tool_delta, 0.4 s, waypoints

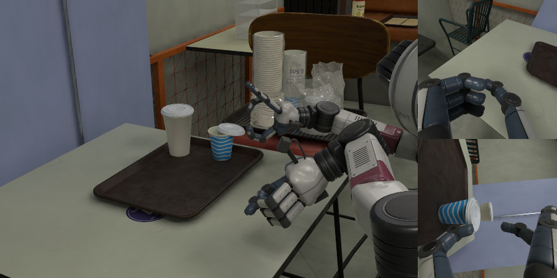R 93 532 1447, -99 -6 -16, 6 -100 1, 44, tips 0 -32 129, 23 98 133, 0 30 130, -23 96 135. L 70 510 895, -85 53 -1, -1 0 100, 0, tips 0 0 145, 23 -11 108, 0 -11 108, -23 -11 108. Camera 648, -1 38 93, 100 3 0

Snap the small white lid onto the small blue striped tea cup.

R500500514500500500501t500500500i500504496m500500500r500504496 L500500500499501501501t500501500i500500500m500499501r500500500
